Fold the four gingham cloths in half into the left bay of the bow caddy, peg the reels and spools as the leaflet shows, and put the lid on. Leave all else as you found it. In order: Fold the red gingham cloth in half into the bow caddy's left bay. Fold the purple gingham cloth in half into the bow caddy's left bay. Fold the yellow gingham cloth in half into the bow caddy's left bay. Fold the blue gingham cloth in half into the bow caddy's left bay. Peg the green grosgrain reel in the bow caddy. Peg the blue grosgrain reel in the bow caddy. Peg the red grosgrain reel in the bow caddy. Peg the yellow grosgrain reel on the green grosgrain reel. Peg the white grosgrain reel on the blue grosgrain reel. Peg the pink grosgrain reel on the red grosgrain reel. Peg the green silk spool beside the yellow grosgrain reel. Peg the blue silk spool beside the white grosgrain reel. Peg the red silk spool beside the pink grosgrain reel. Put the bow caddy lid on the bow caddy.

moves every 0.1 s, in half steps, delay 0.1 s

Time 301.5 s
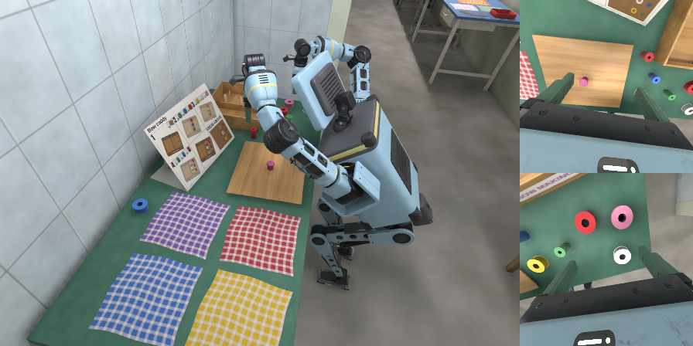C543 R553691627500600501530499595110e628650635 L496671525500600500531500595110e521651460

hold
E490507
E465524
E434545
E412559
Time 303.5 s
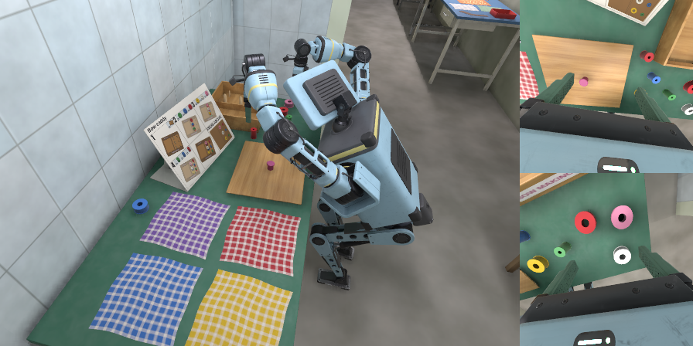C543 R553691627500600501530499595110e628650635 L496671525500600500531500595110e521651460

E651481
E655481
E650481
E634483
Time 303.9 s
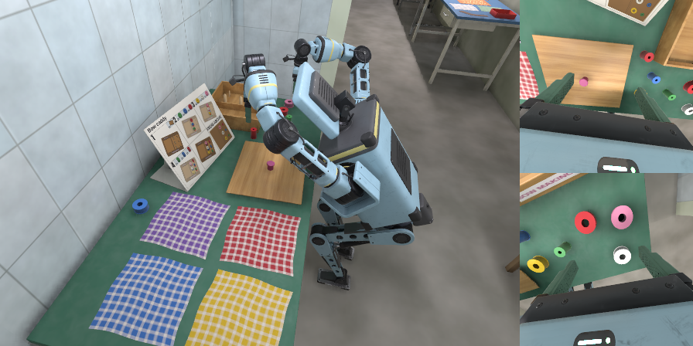C543 R553691627500600501530499595110e628650635 L496671525500600500531500595110e521651460

E610486
E579490
E545494
hold
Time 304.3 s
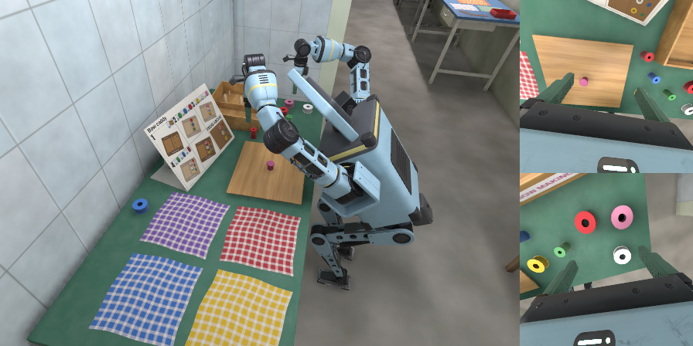C543 R553691627500600501530499595110e628650635 L496671525500600500531500595110e521651460

hold
hold
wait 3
L500498500
R500492500e503492499 L500492500e500496500
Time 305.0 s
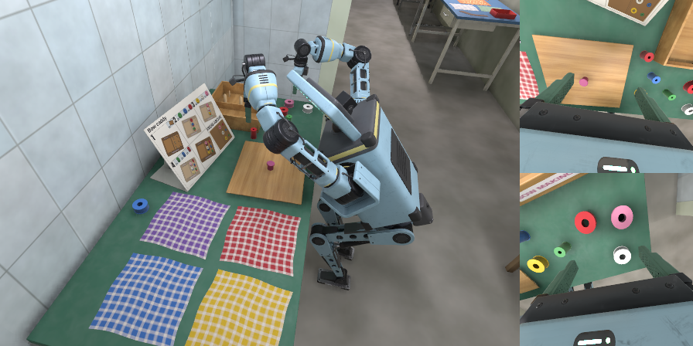C543 R553691627500600501530499595110e628650635 L496671525500600500531500595110e521651460

R503480499e503478497 L503480499e502486501
R503470499e505466493 L503470499e506472501
R503462499e505456493 L503462499e510462502
R500454500e503450493 L502454501e514456504
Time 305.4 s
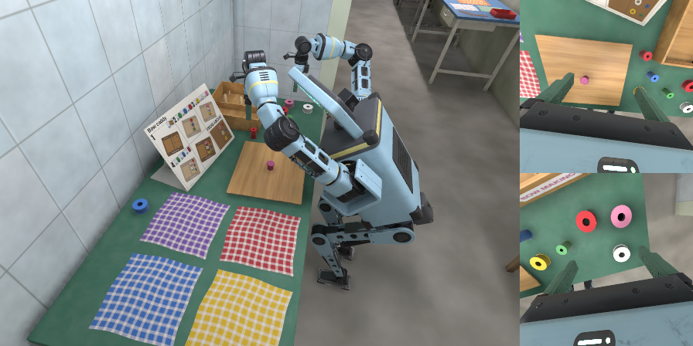C543 R554686627500600501530499595110e629643634 L497665525500600500531500595110e522645461

R500446500499500502500e502446490 L502446501e516450507
R500448500e504448491 L500448500499500502500e515452506
R500454500e501452494 L500454500e514454504
R498458499e501454494 L498458499500500500500e511458505
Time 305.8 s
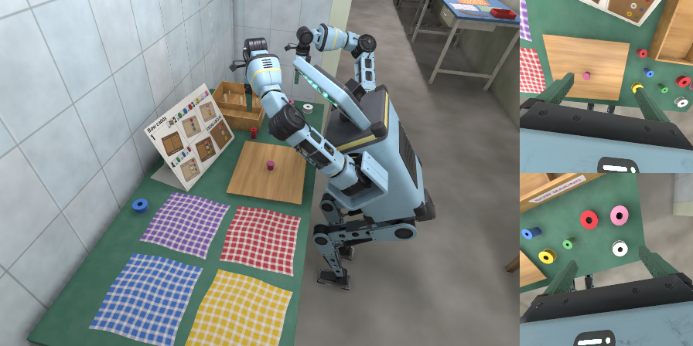C543 R554674627499600501530500595110e630632632 L497654525499600500531500595110e526634462

R498460499e501456494 L498460499e511460505
R500462500e500458496 L500462500e509462504
R499462502e500458496 L500460500e509460504
R499460502e500458496 L500458500e511460505
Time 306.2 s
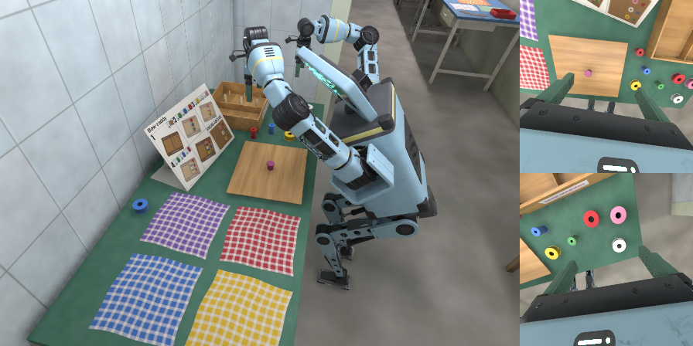C543 R554665627499600500530500595110e630622631 L497645525500600500531500595110e528625464

R500460500e500458496 L500462500e509462504
R500462500e500460496 L499464502e508462506
R500462500e500460496 L497462501e508462506
R500460500e500460496 L500458500e510460507
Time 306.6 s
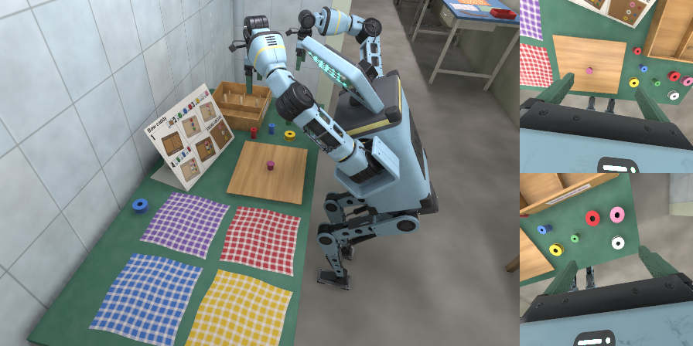C543 R553657627499600500530500595110e630613630 L497636525499600500531500595110e530617465

R500460500e500460496 L500460500e509460504
R500458500e500460496 L500460500e508460506
R498460499e497460497 L500460500e510460507
R498462499e497460497 L500460500e510460507
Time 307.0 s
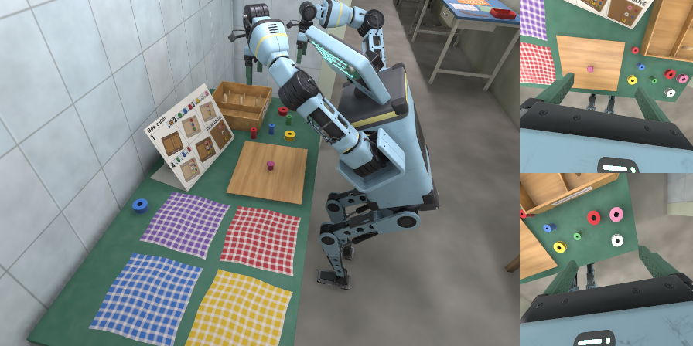C543 R553647627499600500531500595110e630604629 L497627525499600500531500595110e532608466

R499466502e499462497 L497468501e505466504
R499474502e500464500 L497478501e501470498
R498488499501500498500e497478501 L497488501501500498500e499480497
R498498499
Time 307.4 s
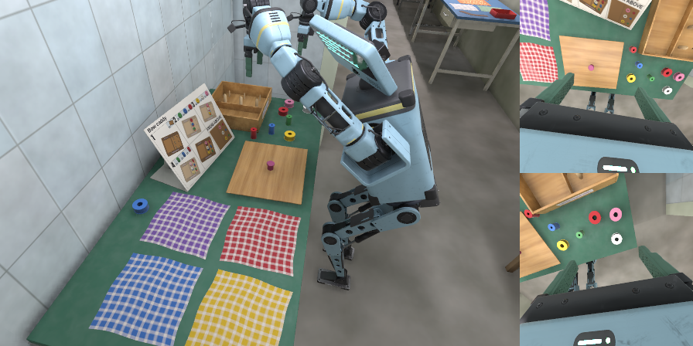C543 R553641627499600501530500595110e629597629 L496621525500600500531500595110e533601466

hold
hold
hold
hold
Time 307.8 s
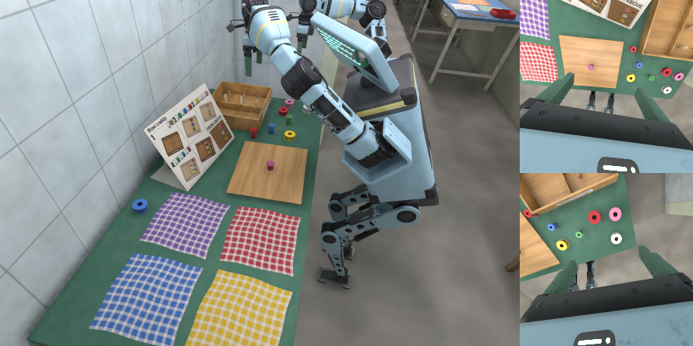C543 R553641627500600501530499595110e629597629 L496621525500600501531499595110e533601466

R500500500 L500500500 B500501501
B500504505
B499508510
B498513516
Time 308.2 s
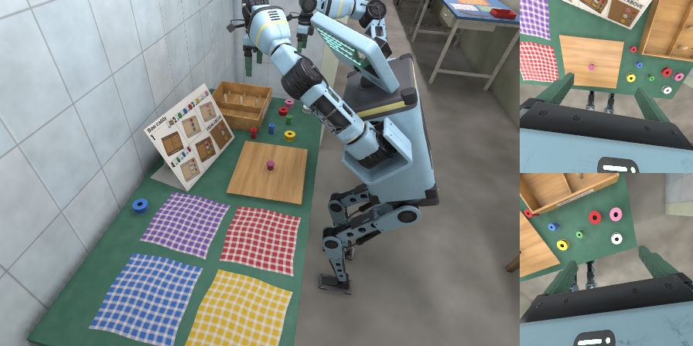C543 R552641626500600501529499596110e627597627 L496621523500600500530500595110e533602463

L500498496500500500500 B497518522
B496522528
B496525533
B495529537
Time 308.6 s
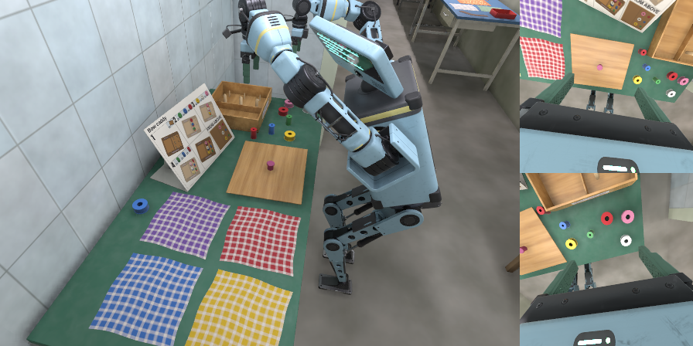C543 R541641611500600501522499597110e615597617 L493621504500600500523500597110e535601446

B495532540
B494534543
B494535545
B494536547
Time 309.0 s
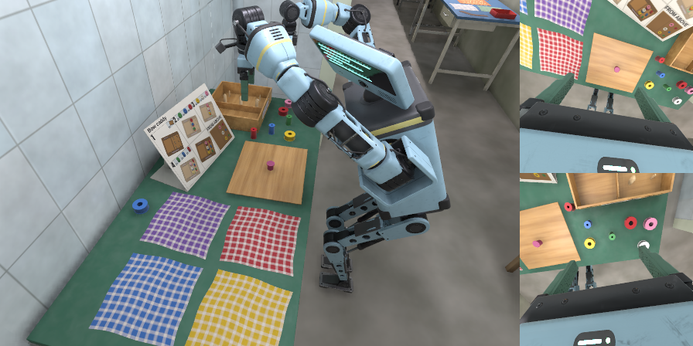C543 R526641584500600501510499600110e598597599 L492621472500600501511499599110e541601419

B493536547
B493536546
B494535544
B495533542
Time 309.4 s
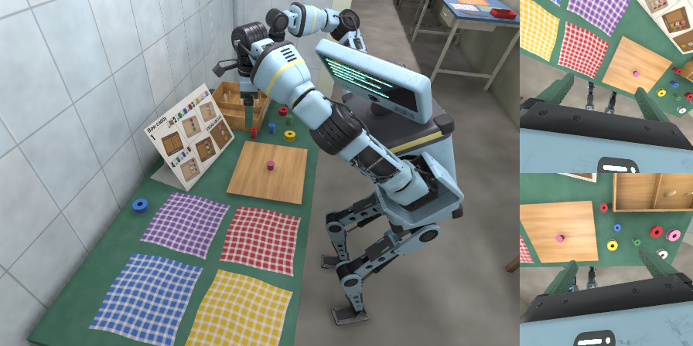C543 R514641552500600501496499600110e583597577 L496621436500600501497499600110e552601391

B495531540
R500500503 B495528536
L501500502 B496524532
B497521527
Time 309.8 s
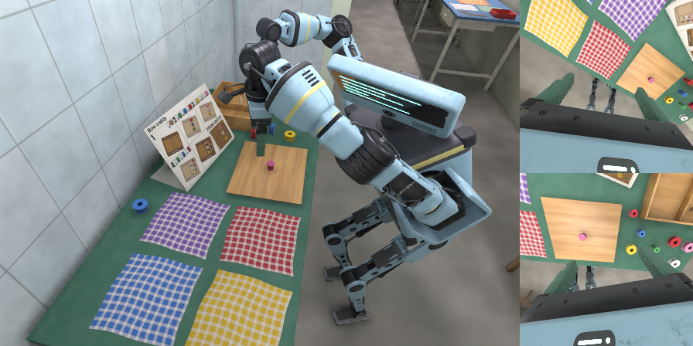C543 R507641524500600501484499599110e573597558 L503621407500600501485499599110e563601370

B497517521
B498512515
B499507509
hold
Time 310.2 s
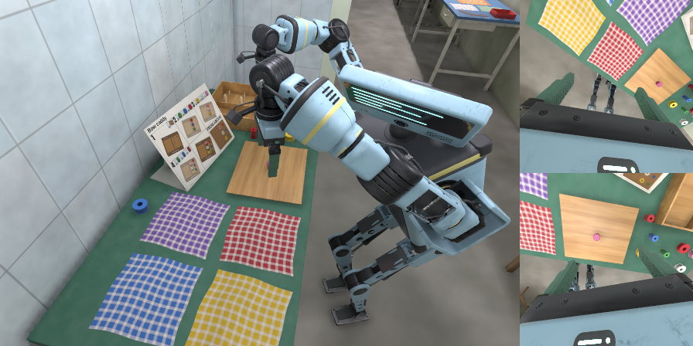C543 R505641510499600501478499598110e569597549 L508621393500600501479499598110e569601361

hold
hold
hold
hold
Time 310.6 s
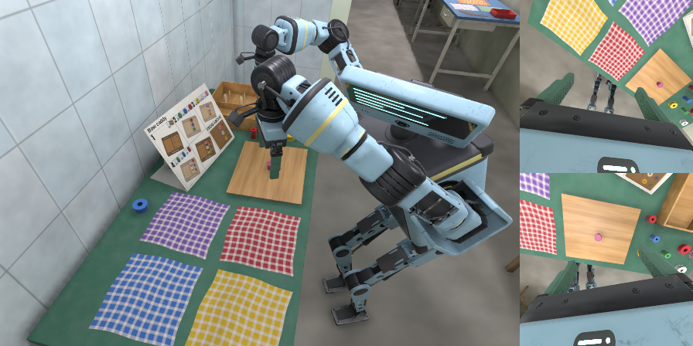C543 R505641510500600501478499598110e569597550 L507621393500600500479500598110e569601361

E498501
E480504
E450509
E416514
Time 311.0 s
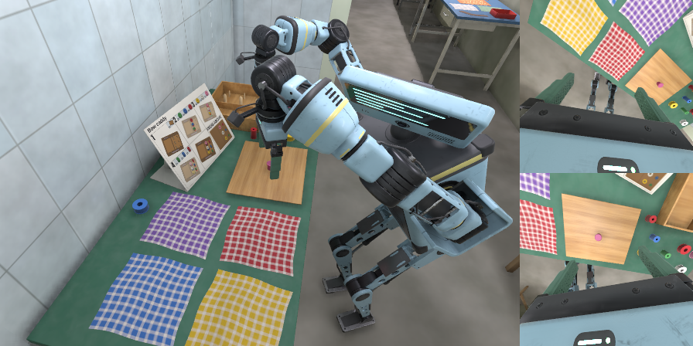C543 R505641510499600501478499598110e569597550 L508621393500600500479500598110e569601361

E390518
E380520
E390518
E416514
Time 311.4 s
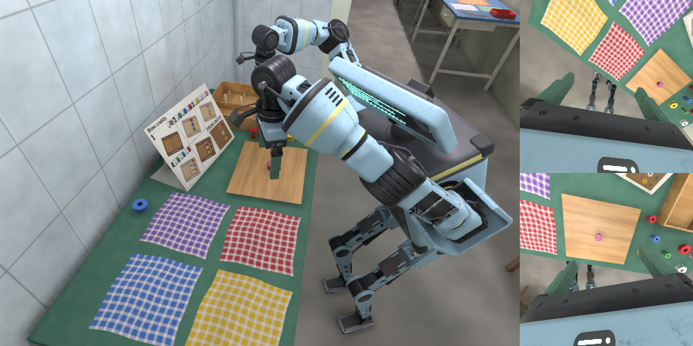C543 R505641510499600501478499598110e569597550 L508621393500600500479500598110e569601361

hold
hold
hold
hold
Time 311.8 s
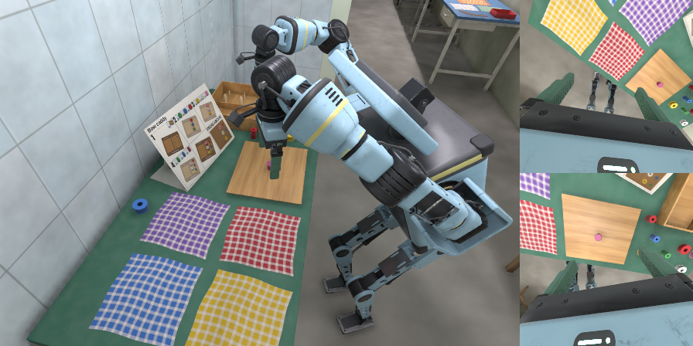C543 R505641510499600501478499598110e569597550 L508621393500600500479500598110e569601361

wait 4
R502500502
R503500505498502500500
R506500510498504500500
R510498512498506500500
